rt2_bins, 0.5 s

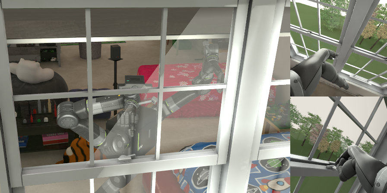R 278 -452 1490, 43 -57 -70, 19 -70 68, 0, tips 21 44 80, 17 48 124, 6 44 74, -10 40 66, -22 38 60. L 386 52 1568, -17 -72 -67, -98 20 3, 96, tips 15 12 123, 21 -106 124, 4 -106 125, -13 -107 122, -28 -104 102. Camera 981 -1543 2209, -47 79 -39, 85 52 3

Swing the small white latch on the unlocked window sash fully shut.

0 140 115 119 103 153 107 255 128 128 128 128 128 128 128 128 128 128 128 128 128 128 128 129 128 128 128 128 128 0 128 128 128 128 128 128 128 128 128 128 128 128 128 128 128
